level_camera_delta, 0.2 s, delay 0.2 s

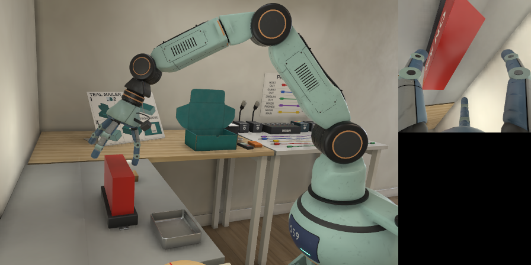R -237 237 785, -36 92 -16, -85 -39 -35, 142, tips 0 -82 147, 71 41 147, -71 41 147. Camera 412, 1 20 98, 100 -7 0

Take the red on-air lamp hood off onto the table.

R497559499500500500500t500500500i500500500m500500500
